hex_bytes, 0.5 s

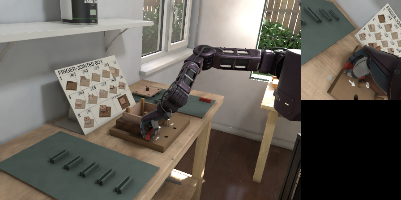R 18 486 853, 0 100 0, -92 0 39, 15, tips 13 26 104, 20 53 106, 5 53 105, -8 35 48, -18 35 44. Base. Camera 549, 2 37 93, 100 -5 0

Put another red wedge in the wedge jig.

7DA82E8547E97F8839FFE800800800800800800800800800800800800800800800800800800
